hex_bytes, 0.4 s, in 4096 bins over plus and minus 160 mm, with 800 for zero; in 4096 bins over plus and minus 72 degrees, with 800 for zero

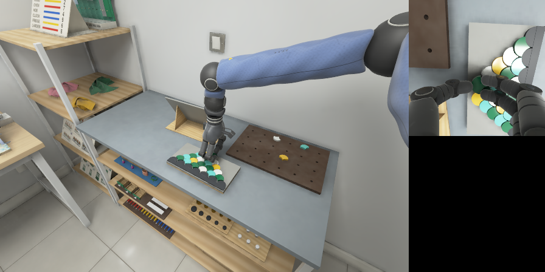R 40 592 609, 1 100 0, -57 0 -82, 14, tips 0 -19 159, 15 17 160, -15 18 159. Camera 630, 0 62 78, 100 0 0

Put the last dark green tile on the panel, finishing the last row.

7F980A860800800800FFE800800800800800800800800800
